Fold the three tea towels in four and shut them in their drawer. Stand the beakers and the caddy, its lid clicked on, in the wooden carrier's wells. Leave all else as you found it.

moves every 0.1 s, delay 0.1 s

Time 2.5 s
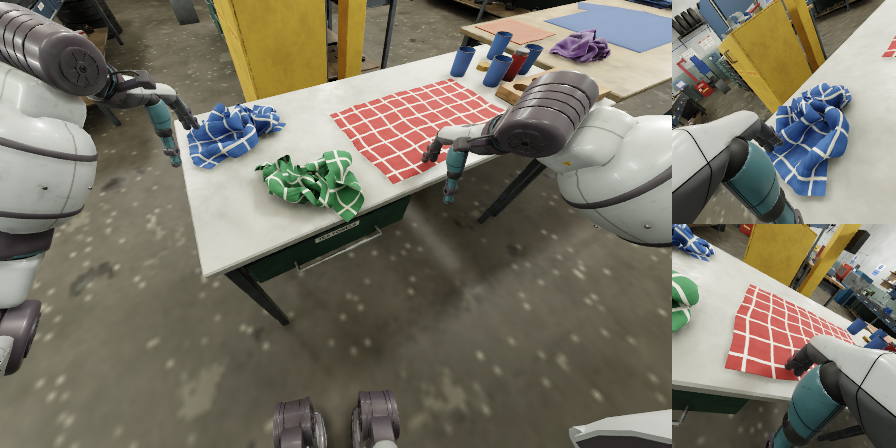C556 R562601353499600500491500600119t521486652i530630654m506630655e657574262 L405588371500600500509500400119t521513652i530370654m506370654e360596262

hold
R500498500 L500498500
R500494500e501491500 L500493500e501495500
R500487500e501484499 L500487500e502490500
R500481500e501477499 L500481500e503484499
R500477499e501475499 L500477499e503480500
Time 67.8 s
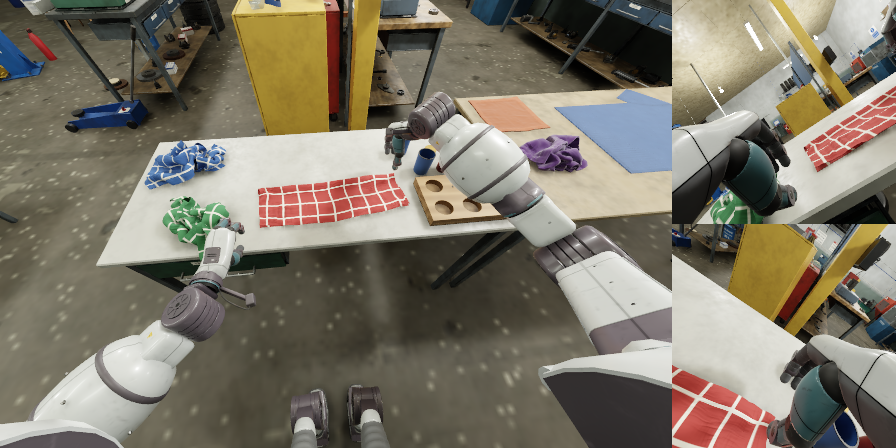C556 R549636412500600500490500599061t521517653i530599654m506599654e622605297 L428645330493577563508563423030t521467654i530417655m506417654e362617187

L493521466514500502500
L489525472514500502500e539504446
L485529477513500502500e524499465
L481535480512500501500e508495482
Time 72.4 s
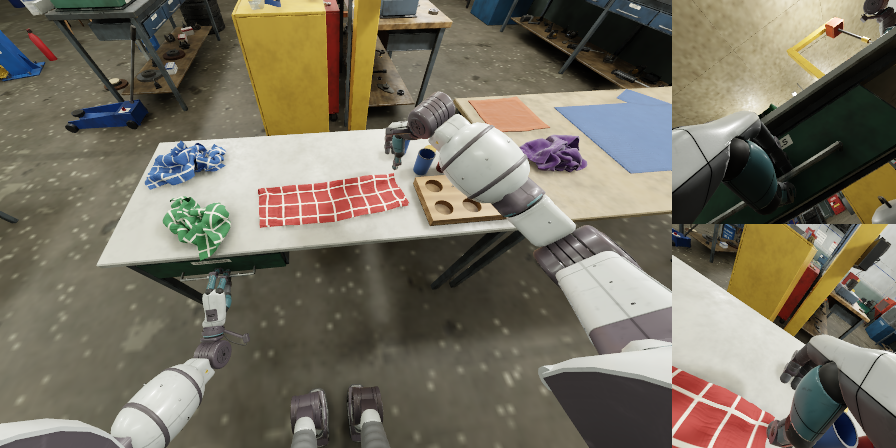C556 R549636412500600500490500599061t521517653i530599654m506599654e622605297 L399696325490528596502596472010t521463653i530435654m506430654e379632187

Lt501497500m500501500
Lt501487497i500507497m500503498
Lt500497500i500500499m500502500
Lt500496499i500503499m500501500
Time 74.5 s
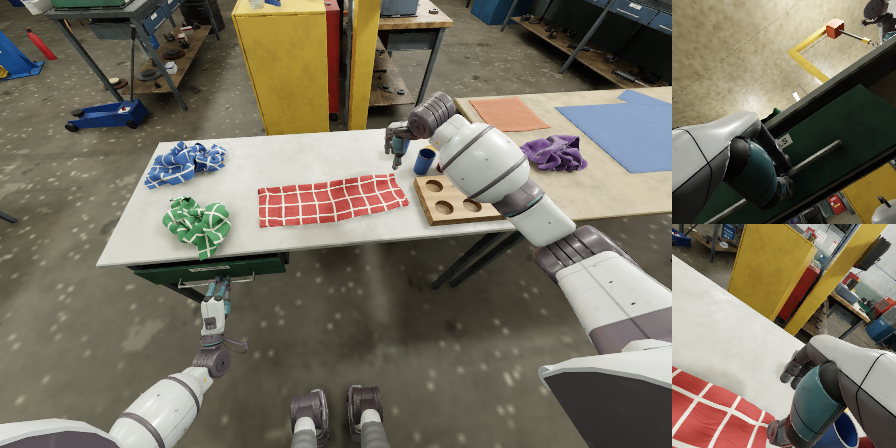C557 R549636412500600500490500599061t521517653i530599654m506599654e622604296 L400696319490527596503596473000t522457653i531439654m507438653e379630183

L502498485
L502498487
hold
hold
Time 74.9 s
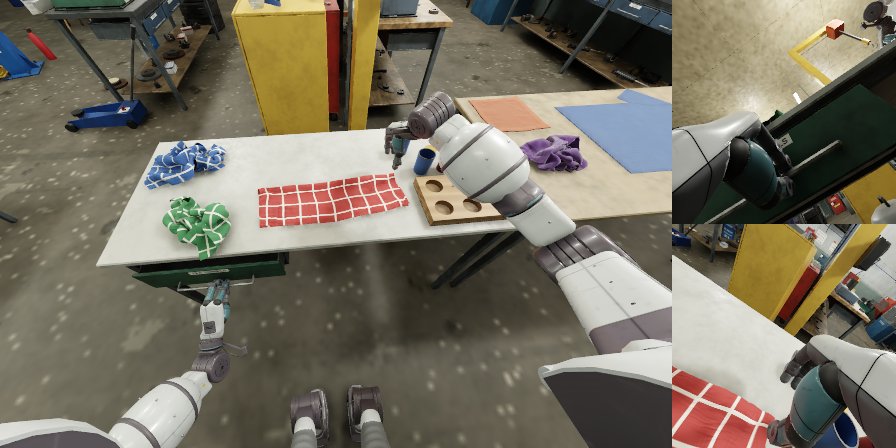C557 R549636412500600500490500599061t521517653i530599654m506599654e622604296 L400696316490527596503596473000t522457653i531438654m507438653e378629181

hold
L502498488
L503498482
L503498475
L504498470e499491480
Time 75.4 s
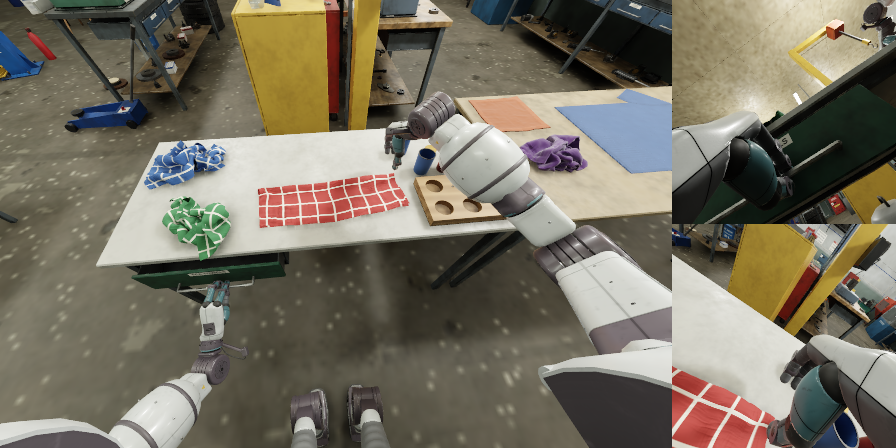C557 R549636412500600500490500599061t521517653i530599654m506599654e622604296 L400696314490527596503596473000t522457653i531438654m507438654e378628180

L504498468
L504498467
L504498468
L504498468
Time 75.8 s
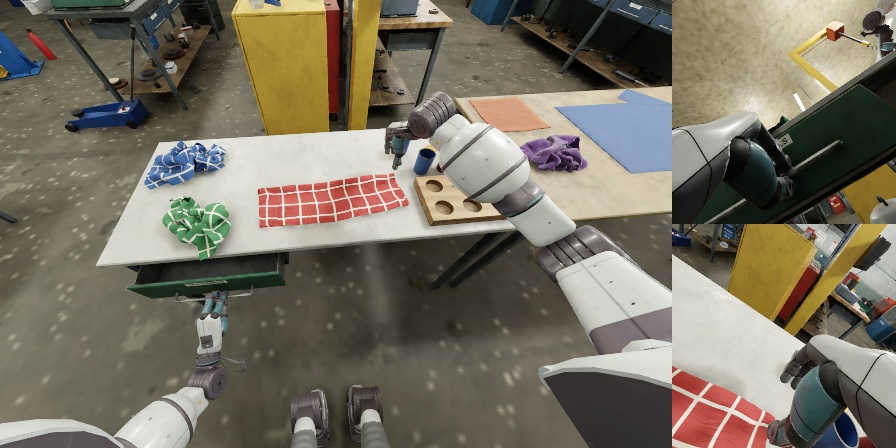C557 R549636412500600500490500599061t521517653i530599654m506599654e622604296 L401696305490528596503596473000t522457653i531438654m507438653e378626174

L504498468
L504498468
L504498467
L504498467
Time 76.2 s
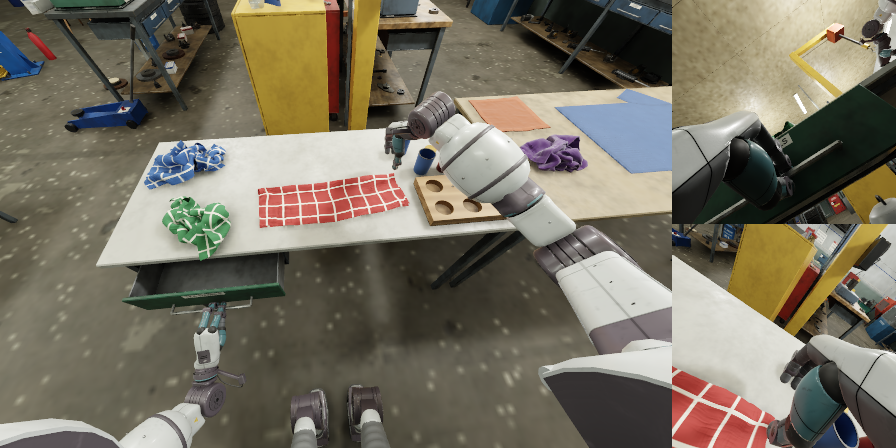C557 R549636412500600500490500599061t521517653i530599654m506599654e622604296 L402696295490528596503596473000t522457653i531438654m507438653e377622169

L504498467e501489481
L504498468
L505498468
L504498468
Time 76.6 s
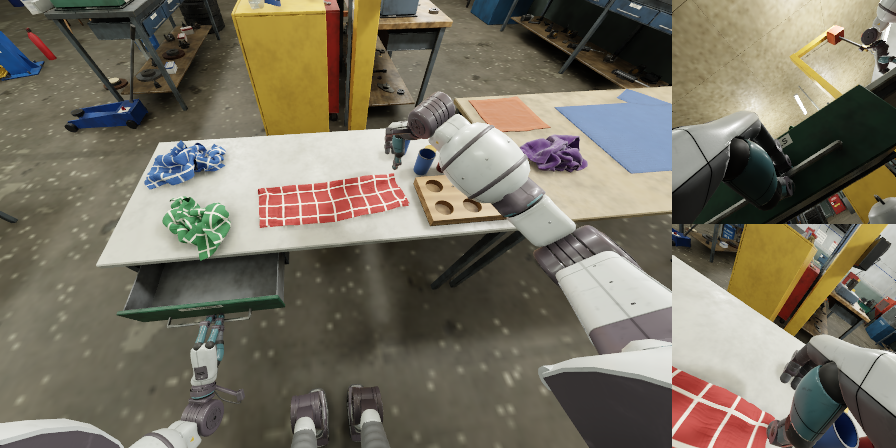C557 R549636412500600500490500599061t521517653i530599654m506599654e622604296 L403696286490528596503596473000t522457653i531438654m507438653e377620164

L504498467
L504498467
L505498467
L505498468
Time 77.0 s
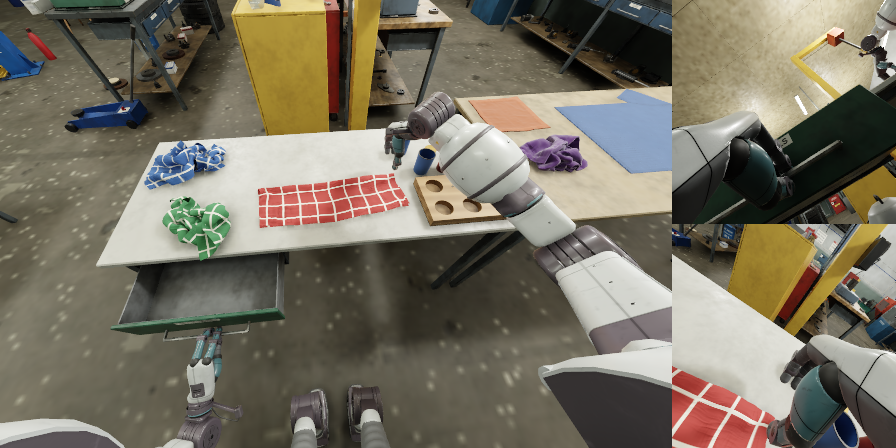C557 R549636412500600500490500599061t521517653i530599654m506599654e622604296 L404696276490528596503596473000t522457653i531438654m507438654e377617160

L504498470
L504498473
L503498477
L503498481
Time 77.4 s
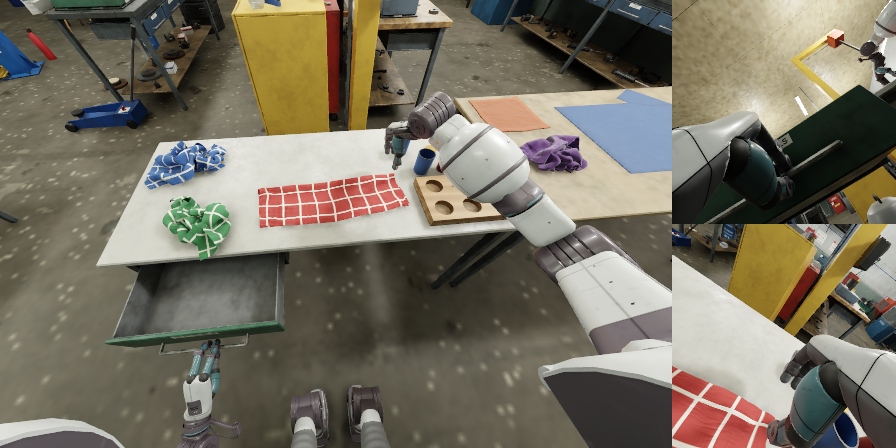C557 R549636412500600500490500599061t521517653i530599654m506599654e622604296 L405696267490527596503596473000t522457653i531439654m507438653e377614156

hold
hold
hold
L502498488e502495492
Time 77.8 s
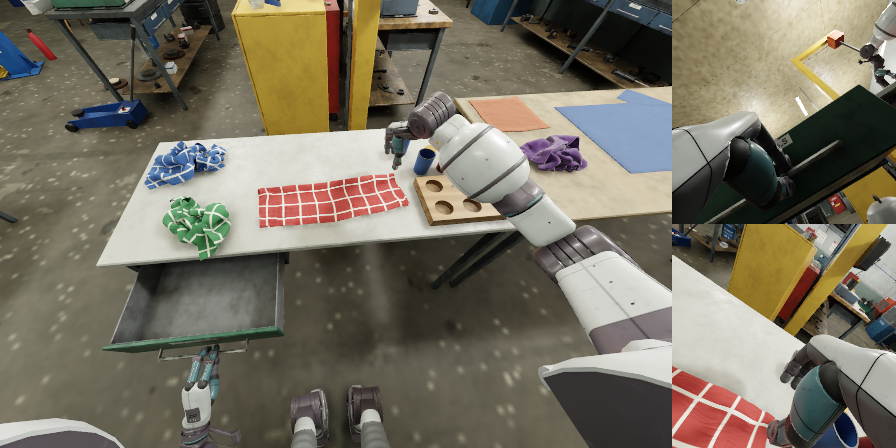C557 R549636412500600500490500599061t521517653i530599654m506599654e622604296 L405697264490527596502596473000t522457653i531438654m507438653e377613155

L503498484
L503498481
L503498481
L502498482
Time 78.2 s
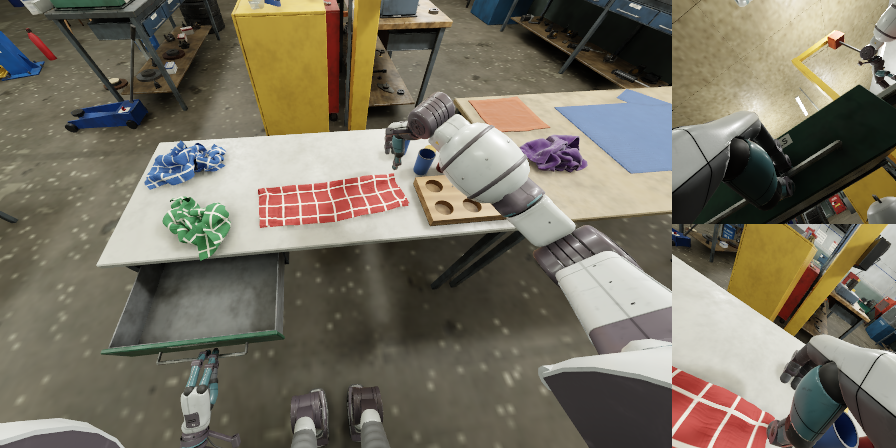C557 R549636412500600500490500599061t521517653i530599654m506599654e622605296 L405697261490527596503596473000t522457653i531438654m507438653e378613154

L502498483
L502498486
hold
hold
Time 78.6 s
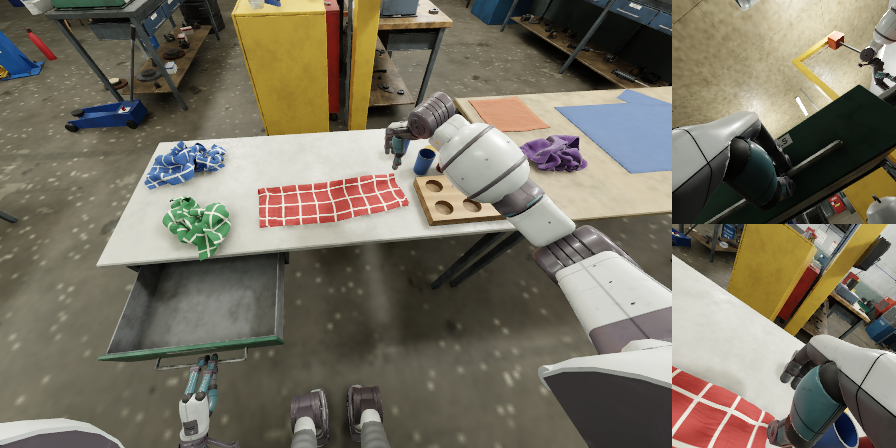C557 R549636412500600500490500599061t521517653i530599654m506599654e622605296 L406697258490527596503596473000t522457653i531438654m507438653e378612152

hold
L502498488
L502498484
L503498481
L503498481
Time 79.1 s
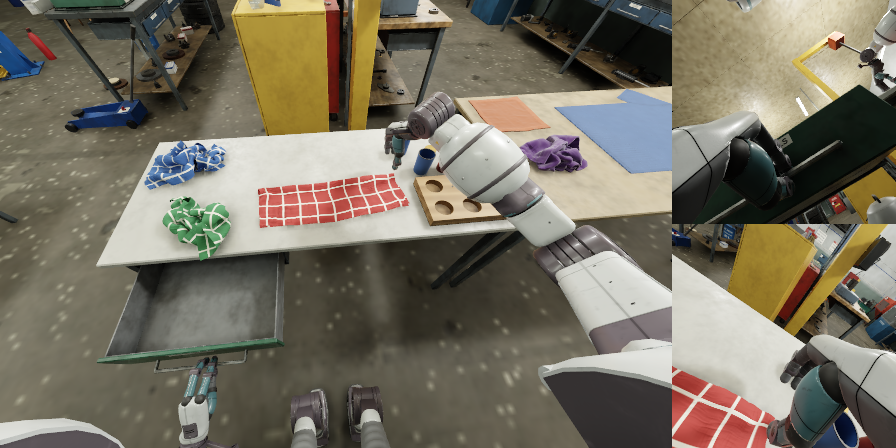C557 R549636412500600500490500599061t521517653i530599654m506599654e622604296 L406697256490527596503596473000t522457653i531439654m507438653e378611152

L503498482
L502498482
hold
L502498489
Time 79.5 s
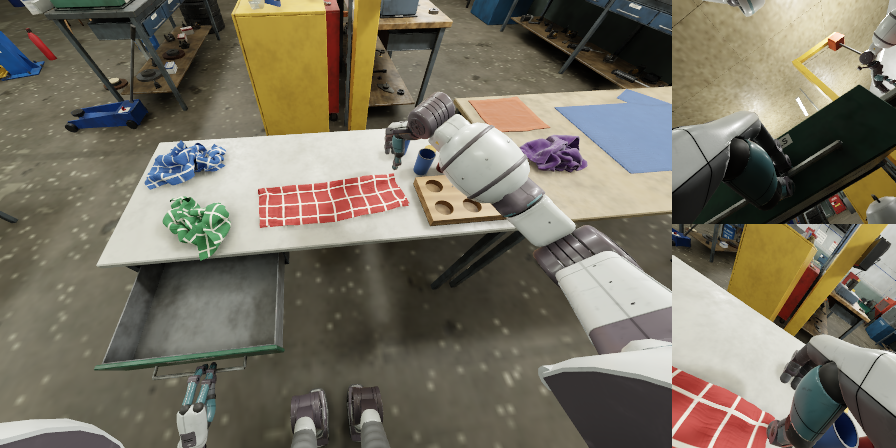C557 R549636412500600500490500599061t521517653i530599654m506599654e622605296 L406697252490527596503596473000t522457653i531438654m507438653e378610150

hold
hold
L502498488
L502497484
L503498481
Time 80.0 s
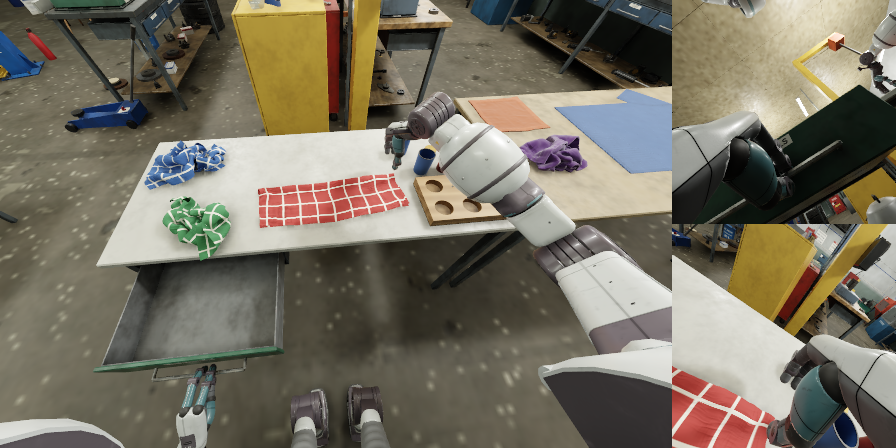C557 R549636412500600500490500599061t521517653i530599654m506599654e622604296 L407697251490527596503596473000t522457653i531439654m507438653e378610150

L503498482
L503498482
L503498482
L502498485
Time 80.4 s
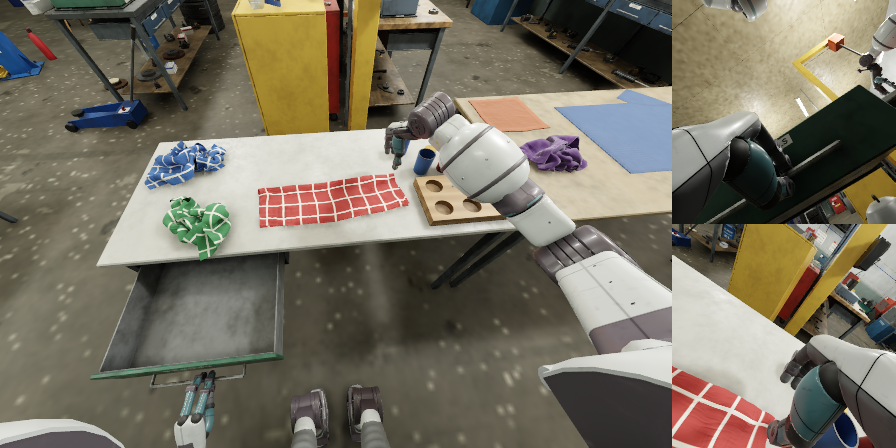C557 R549636412500600500490500599061t521517653i530599654m506599654e622604296 L407697247490527596503596473000t522457653i531439654m507438653e378609149

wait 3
Lt501486496i499509496m500503498
L501498494t500501500i500501500m500501500
Li500499500m500499500
L501498495
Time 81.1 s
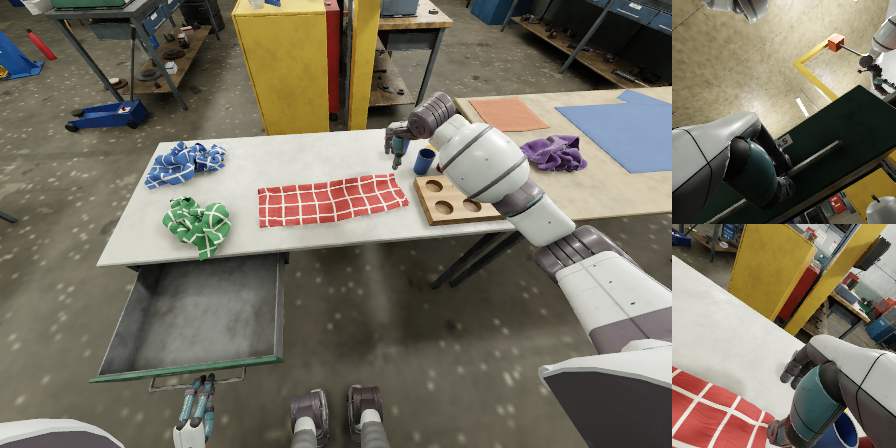C557 R549636412500600500490500599061t521517653i530599654m506599654e622605296 L407696245490527596503596473001t522459653i531438655m507437654e378609148

L500499498t500499499i500497500m500499499
Lt500499499i500499499m500499499e502499497
L499500500t500502499i500494499m500495500
Lt500505499i500484498m500488500
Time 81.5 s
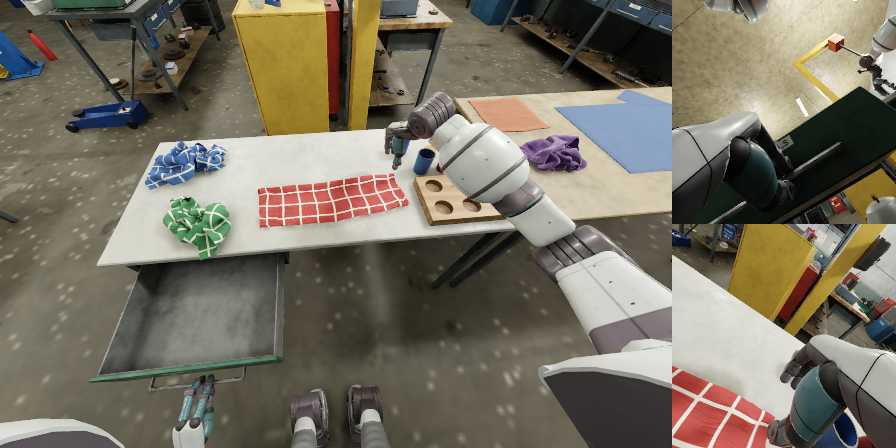C556 R549636412500600500490500599061t521517653i530599654m506599654e622605297 L407696245490527596502596473005t521462653i531437655m507436653e378608148

L499500501t500509500i500480496m500486501
Lt500511500i500481500m499485501
L499500502t500511501i499487502m499486501
L499500502t500506500
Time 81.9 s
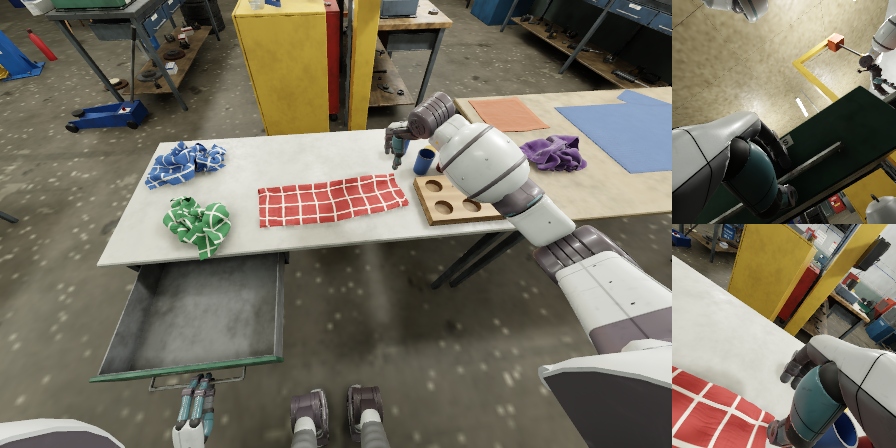C556 R549636412500600500490500599061t521517653i530599654m506599654e622605297 L407696246490528596502596472030t521470653i531419652m506421654e378608148

L499500502t500502500
L500500502t500498500
Li500498500
Lt500497500
Li500497500
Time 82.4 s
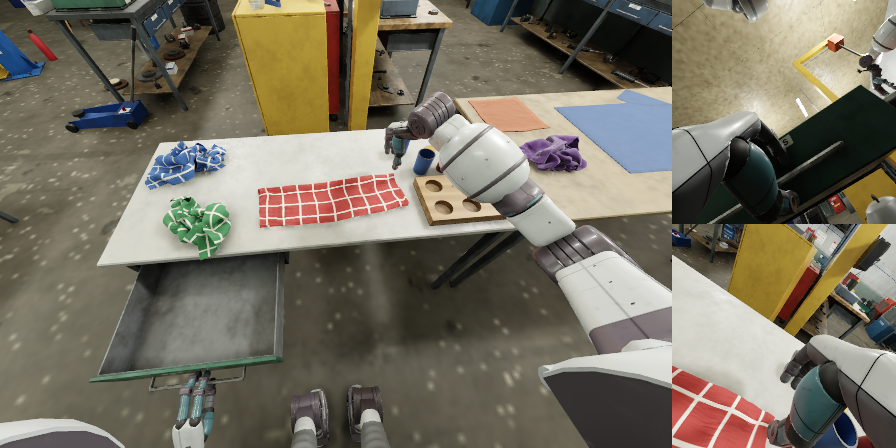C556 R549636412500600500490500599061t521517653i530599654m506599654e622605297 L407696246490528596502596473041t521474653i530414654m506412655e378608148

hold
R500500500t500498500i500502500m500502500 L499500500t500502500i500494501m500498500
R499498500t500495500i500505500m500505500 L500500491499500500500t500505500i500489501m500494500
R499494499t500491500i500508500m500509500 L500498481498500500500t500509500i501485501m500491500
R497486498t500492500i500508500 L500492469497499499500t500511500i500487500m500489500
R495479497 L497484465496499499500t500512501i500491500m500489500
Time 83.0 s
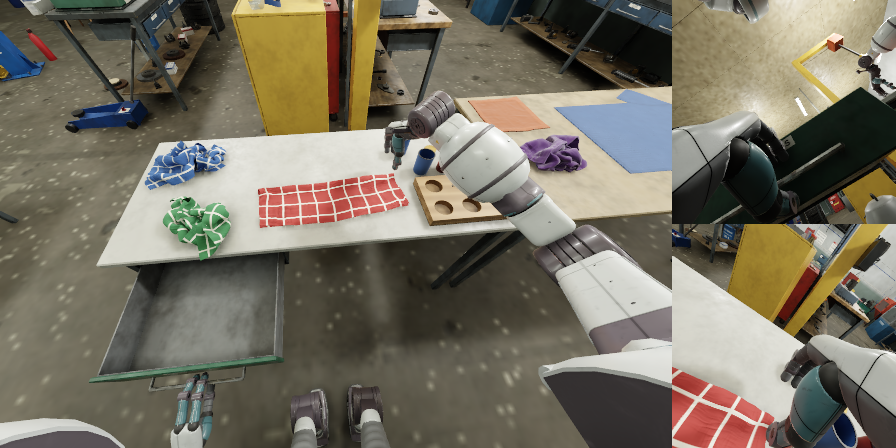C556 R548635412500600500490500599070t521513653i530603655m506603654e622604297 L407696243490529595502596471052t521477653i530403655m506406655e377606147

R492476496 L494469475495498499500t500511500i500493500m500489500e482461484
R490478496 L491456490495498500500t500508500e474453489
R490481497 L491449499496498500500e471451495
R490481497 L492448502496498499500
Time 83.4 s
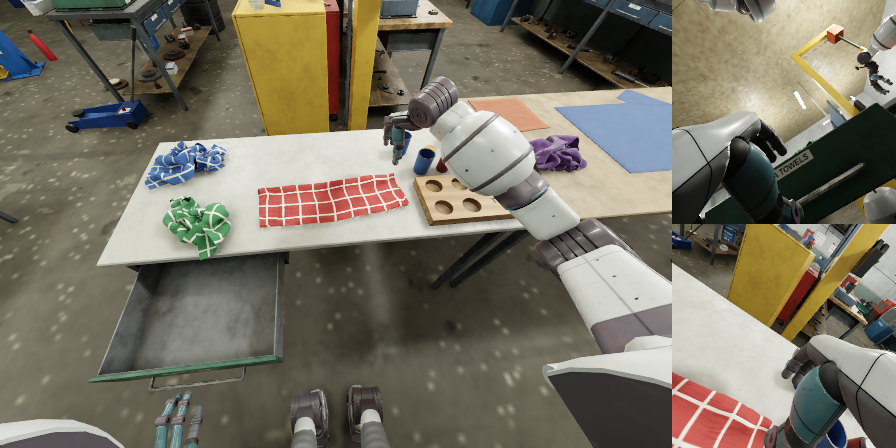C556 R546626410500600500490500599079t521508653i530608654m506608654e621602300 L404684233488536593504593465077t521490653i530393655m506393655e370591141

R487478495500499500500 L494451506494497499500
R485475493500498500500e493495509 L496456512491497499500
R484476493500496500500e493495509 L496465527490497499500
R486479494500496500500e495495508 L495475542490498498500
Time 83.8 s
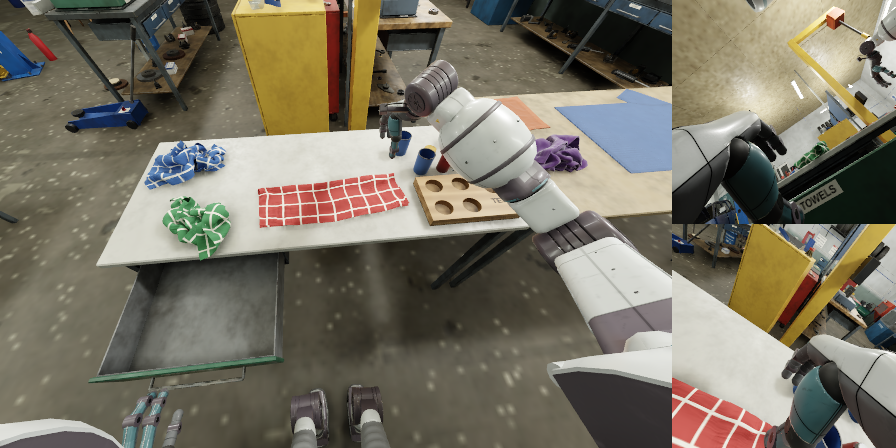C556 R541617408500600500488500599079t521508653i530608654m506608654e619600303 L401665235485545588507589455080t521492653i530392655m506392655e357570144

R488483495499496500500e496495508 L494483551490498498500
R488485495499496500500 L495487553489498498500
R488486495500496500500 L497490553488499498500
R489487495500496500500 L501491553487501498500
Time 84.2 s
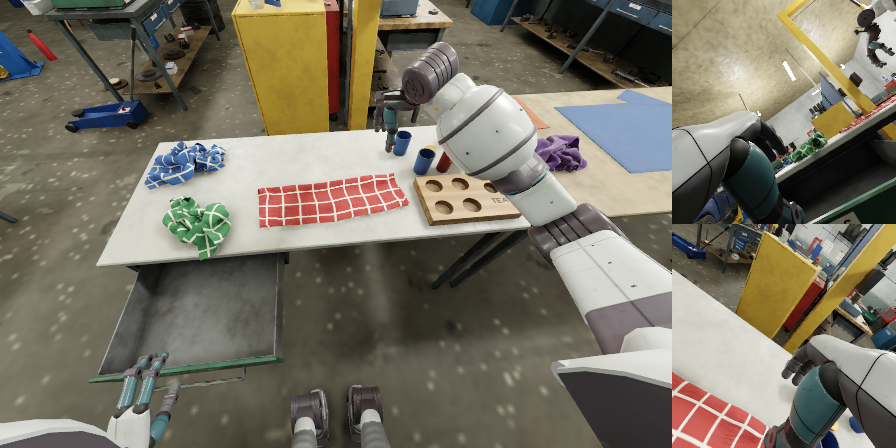C556 R535609406500600500483500598079t521508653i530608654m506608654e618598306 L400658253485559579511581442080t521492653i530392655m506392655e347562154

R490489495500496500500 L508494552486502498500e480495536
R490490496500497500500 L515495551486503498500
R491492497500497500500 L520496550487503498500
R492492497 L523496547487503498500
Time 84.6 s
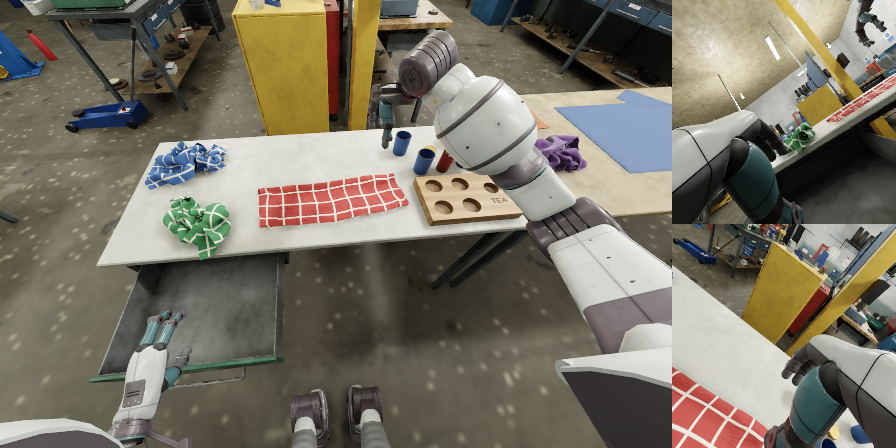C556 R531605404501600500478500597079t521508653i530608654m506608654e616596308 L403656273488574567511568427080t521492653i530392655m506392655e340560168

R494492496500498501500 L525496544487502498500e505531507
R494493496500497501500 L526496542487503498500e512540500
R495495497 L526495539488504498500e513542502
R495494497500498500500 L525494538489507498500e508537514
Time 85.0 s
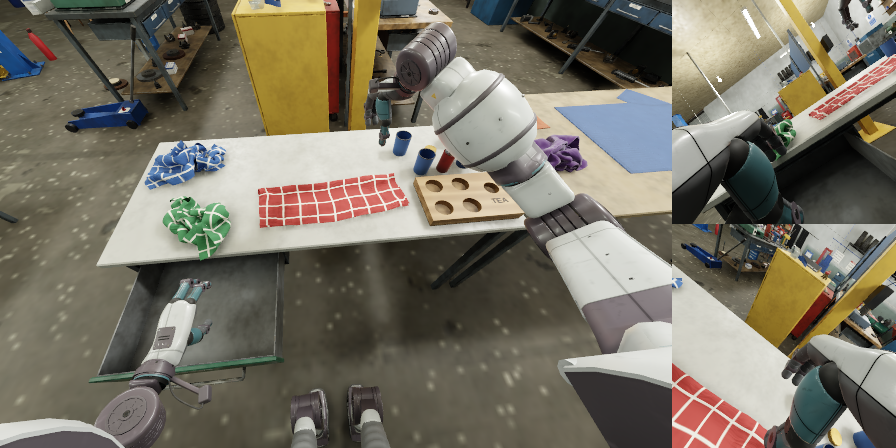C556 R528602402500600500474500597079t521508653i530608654m506608654e615595310 L413655291492585552510552415080t521492653i530392655m506392655e342572171

R495495498500498500500 L525494536490509499500e504532523
R495497498499498500500 L526494534490511499500e502530529
R496494499500498500500 L527490532491512499500e503528532
R497497498 L527492528491511499500e504529532
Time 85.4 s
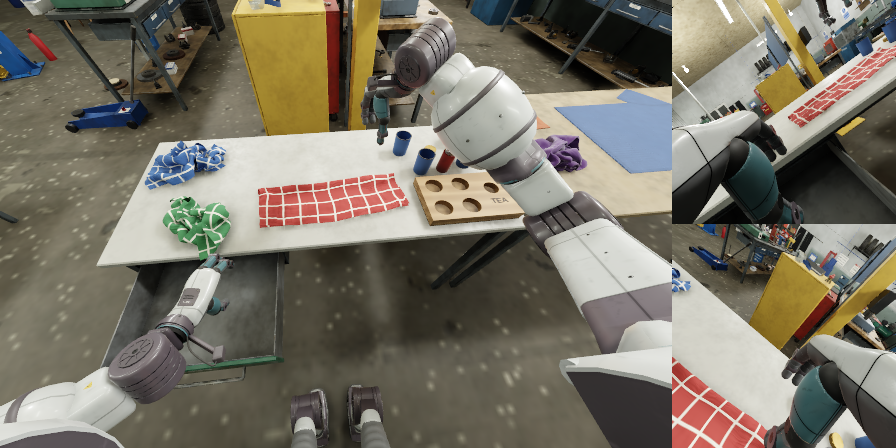C556 R526599401500600500471500596079t521508653i530608654m506608654e615594311 L424653304498592539500539408080t521492653i530392655m506392655e344586179

R497497498500499500500 L524492523492510500500e507528529
R498498498 L519494517494508500500e506522523
R499500498500499500500 L513496511496505499500e503512517
Le500504510
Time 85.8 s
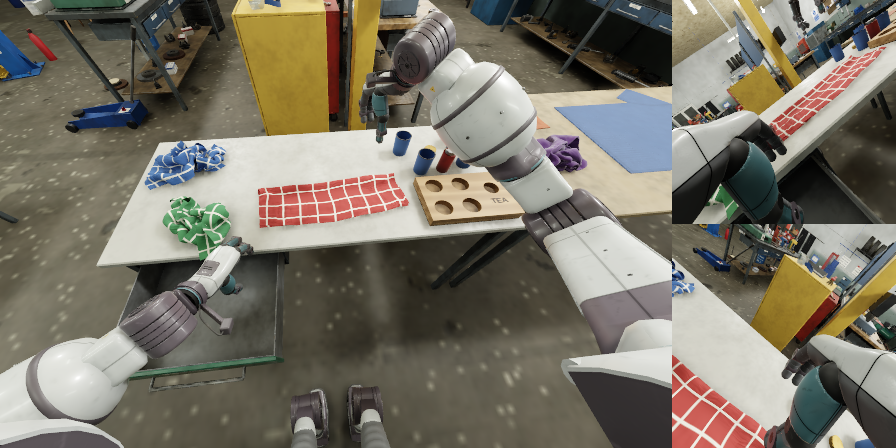C556 R525598401500600500470500595079t521508653i530608654m506608654e614594311 L434650313503596528487528405080t521492653i530392655m506392655e346598191

hold
R499501500 L500501500500501500500
hold
hold
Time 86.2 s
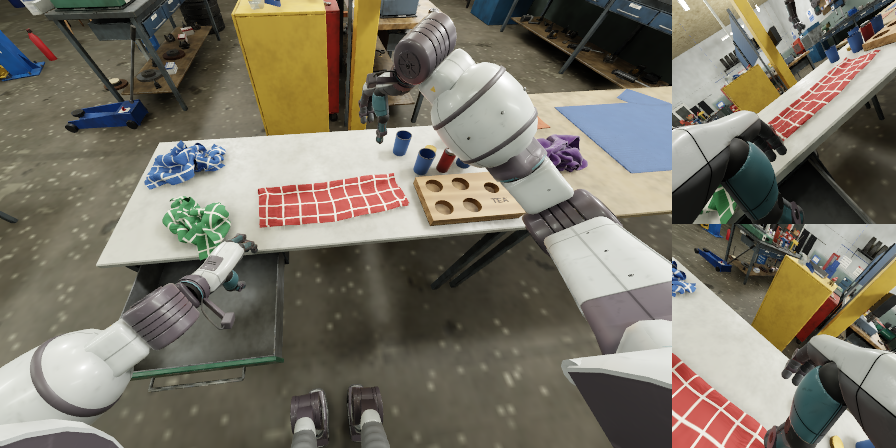C556 R525598400500600500469500595079t521508653i530608654m506608654e614594311 L436649314504596527485527405080t521492653i530392655m506392655e346598194

hold
hold
R500500499500500501500
R498501499499500502500
R495502499499499503500
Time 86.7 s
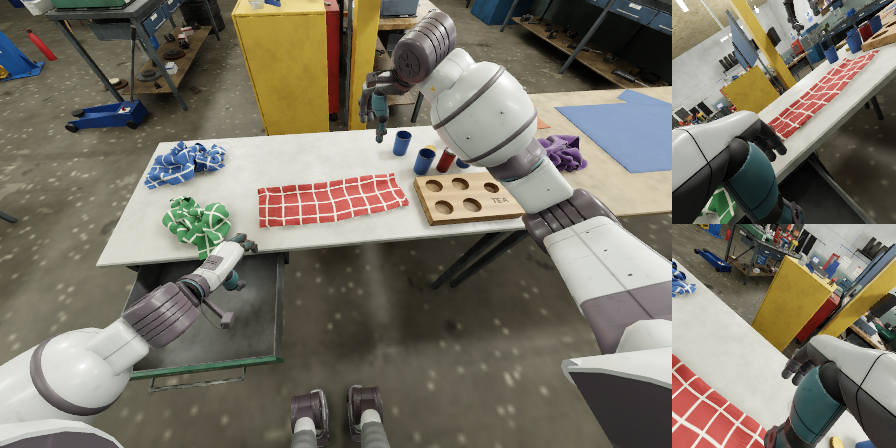C556 R525598400500600500469500595079t521508653i530608654m506608654e614594311 L436649314504596527485527405080t521492653i530392655m506392655e346598194

R491503498499499504500
R488503497498498506500e500501498
R485504496497498508500e501500498
R483504495497498509500e502501498
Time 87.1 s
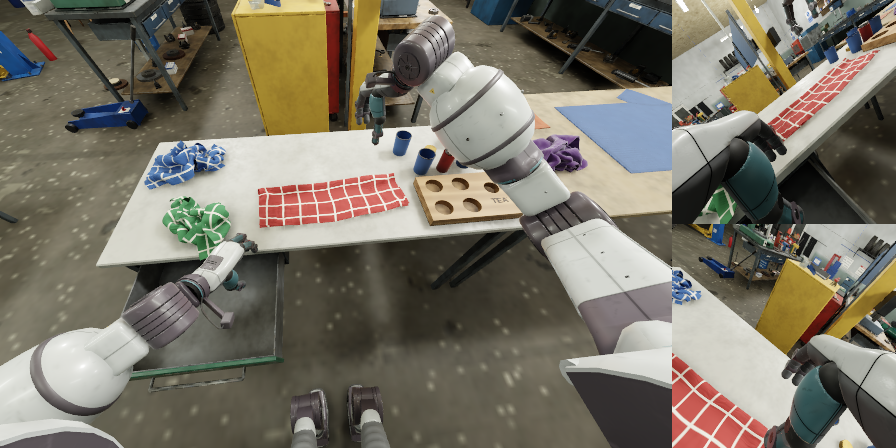C556 R521599399494600498468500595079t521508653i530608654m506608654e614595311 L436649314504596527485527405080t521492653i530392655m506392655e346598194

R480506493496498511500e501504497
R477503492495498514500e501504497
R475501491494498516500e501504496 L500499500
R473503489493498517500e501506495
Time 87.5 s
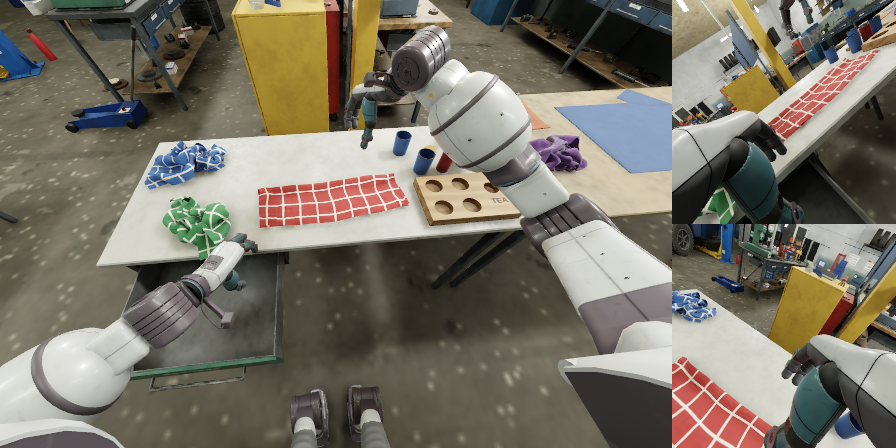C556 R512600397479598492465500594079t521508653i530608654m506608654e614596310 L436649314504596527485527405080t521492653i530392655m506392655e346598194

R471500489492498519500e501506495
R470497488491499521500e501506494
R470494487490499523500e502507494
R471491487488500524500e502507493
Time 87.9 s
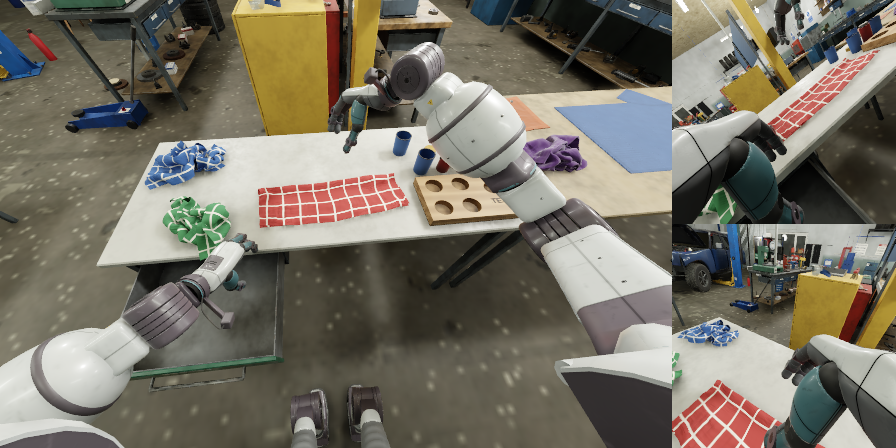C556 R500600392456588481462501593079t521508653i530608654m506608654e614598308 L436649314504596527485527405080t521492653i530392655m506392655e346598194

R472489488486501525500e501508493
R474483490485503527500e501507493
R477481492483504528500e502509492
R481478496482505529500e502509491
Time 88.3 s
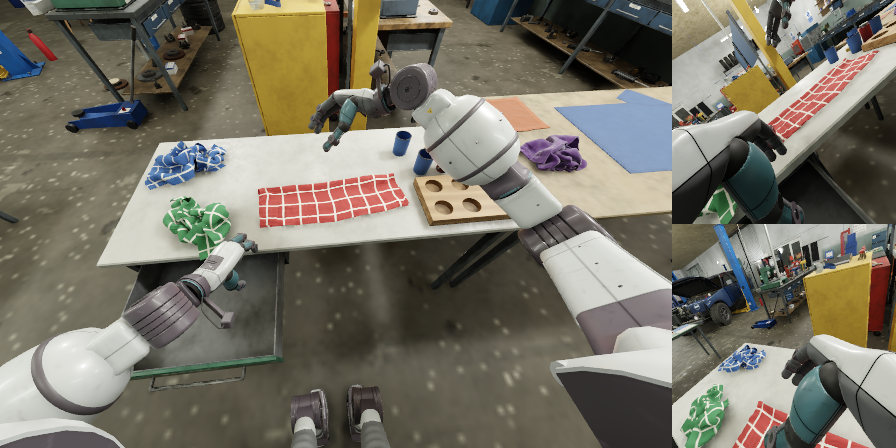C556 R487594386429563468463505593079t521508653i530608654m506608654e615601306 L436649314504596527485527405080t521492653i530392655m506392655e346598194

R486475501480506530500e502509491
R491473506478508531500e502509491
R498474511476509532500e503510490
R505473515474510532500e504509489
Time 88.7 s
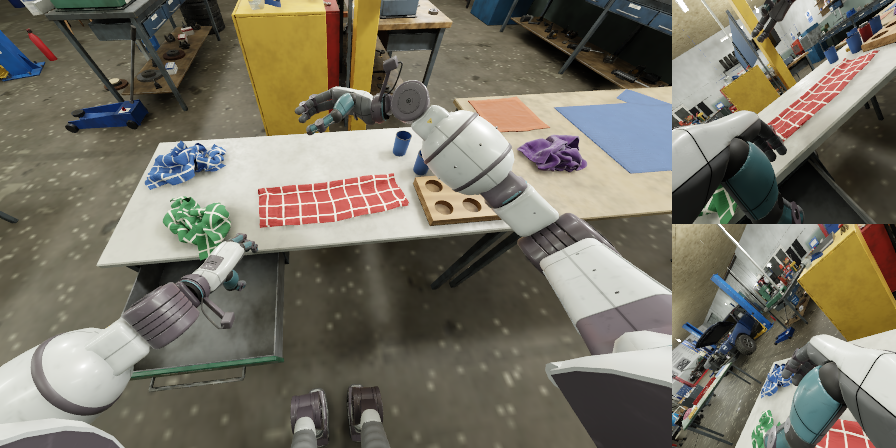C556 R480582386409520463466517593079t521508653i530608654m506608654e615604303 L436649314504596527485527405080t521492653i530392655m506392655e346598194

R514473519471512533500e507507487
R523472520469512534500e511505485
R533472519466512535500e516503483
R540474517464512535500e520500482
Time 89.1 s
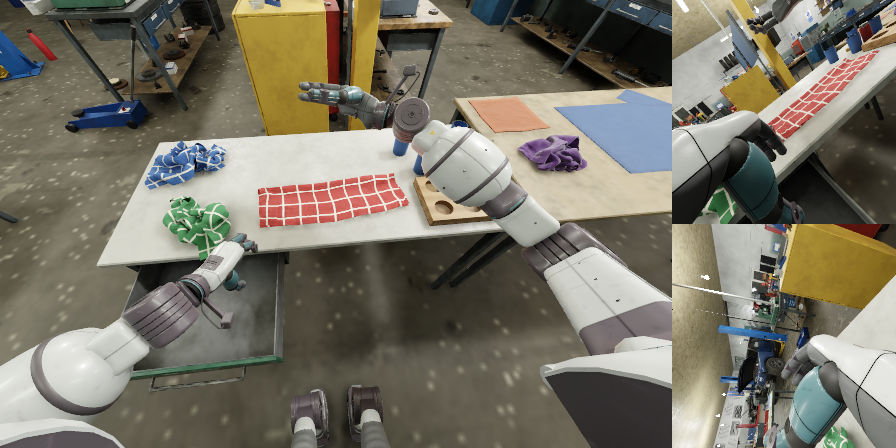C556 R485568394408466480467537587079t521508653i530608654m506608654e618606299 L436649314504596527485527405080t521492653i530392655m506392655e346598194

R546481516462512536500e522497480
R549489516462511536500
R551502516461511536500
R552515514459512535500
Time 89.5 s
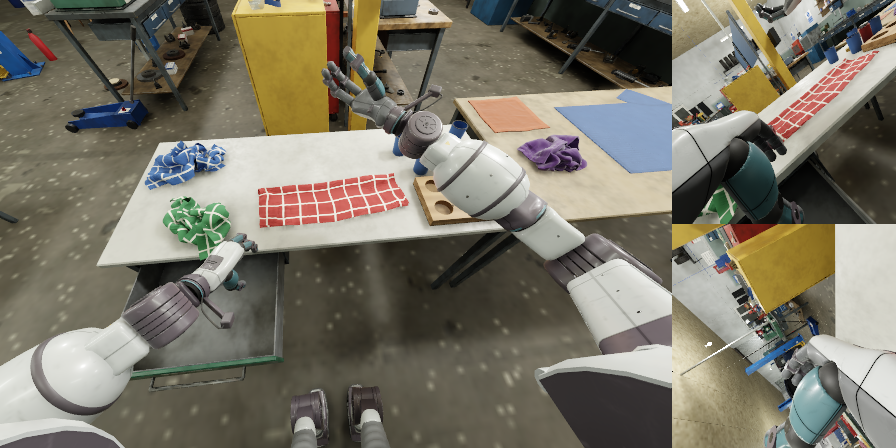C556 R504559403436427523456560567079t521508653i530608654m506608654e627605291 L436649314504596527485527405080t521492653i530392655m506392655e346598194

R551527511459513534500
R549536507459514533500
R542544505461515532500
R535544507463517529500
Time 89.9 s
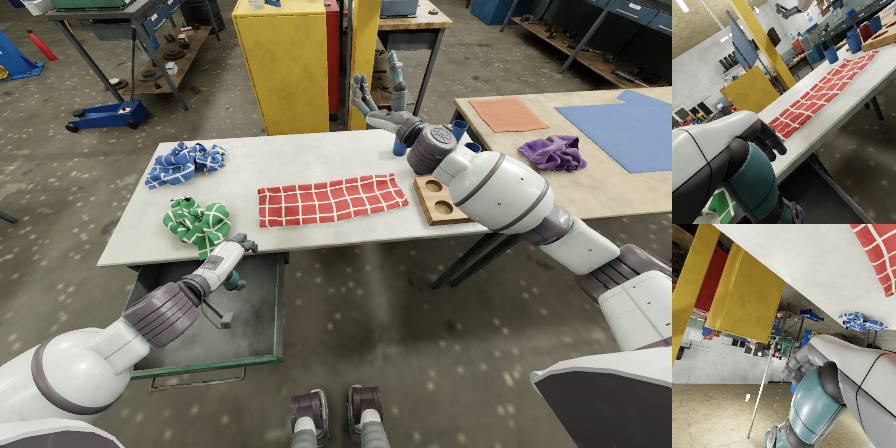C556 R526569410480434573434564540079t521508653i530608654m506608654e636601284 L436649314504596527485527405080t521492653i530392655m506392655e346598194

R525544511466518526500e495500508
R516539514469519523500e486501518
R507537514471519520500e478505525
R499534510472518518500e473505528
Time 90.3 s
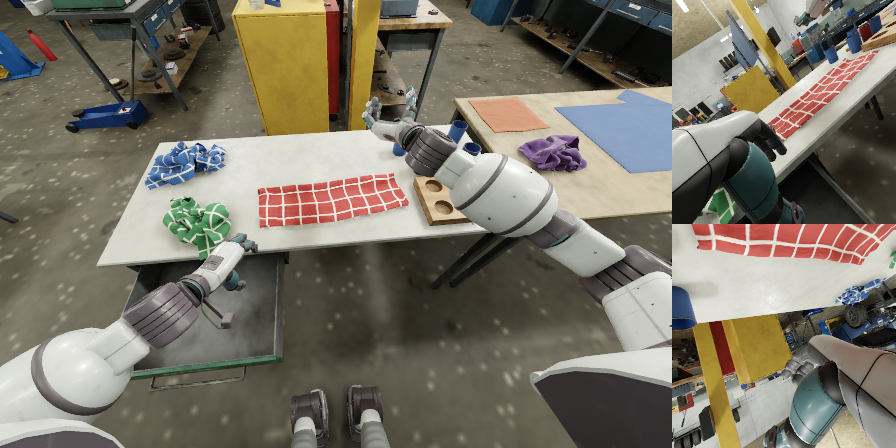C556 R540589415519476595420553529079t521508653i530608654m506608654e635601285 L436649314504596527485527405080t521492653i530392655m506392655e346598194

R494534504472518516500e472504529
R490530497472517514500e471502529
R486529490472515512500e471501528
R483525485473514510500e472499527
